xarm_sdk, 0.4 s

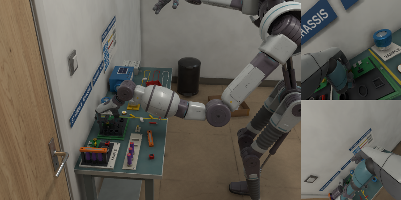R 603 25 1373, 46 73 -51, 70 -65 -30, 119, tips 21 -14 152, 30 130 154, 6 130 155. L 879 304 833, 0 1 -100, -100 -2 0, 2, tips 24 -41 132, 27 -74 134, 8 -54 88. Base. Camera 503 1614 1807, 10 -85 -52, -99 -11 -1
right.set_servo_cartesian([603.0, 25.3, 1372.7, -149.6, -53.4, 21.7])
right.set_gripper_position(850)
right.move_thumb(21.3, -13.6, 151.9)
right.move_index(29.9, 129.6, 153.6)
right.move_middle(5.7, 130.2, 154.5)
left.set_servo_cartesian([878.9, 303.9, 833.2, -180.0, 0.6, -88.8])
left.set_gripper_position(17)
left.move_thumb(24.4, -41.2, 132.2)
left.move_index(26.8, -74.0, 134.0)
left.move_middle(8.4, -53.9, 87.9)
base.move(0.0, 0.0, 0.0)

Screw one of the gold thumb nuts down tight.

right.set_servo_cartesian([603.5, 25.4, 1372.5, -149.6, -53.4, 21.7])
left.set_servo_cartesian([880.6, 303.9, 831.8, -179.8, 0.1, -106.2])
left.set_gripper_position(2)
left.move_thumb(24.0, -42.7, 132.1)
left.move_index(26.8, -72.0, 134.1)
left.move_middle(8.7, -53.9, 88.0)
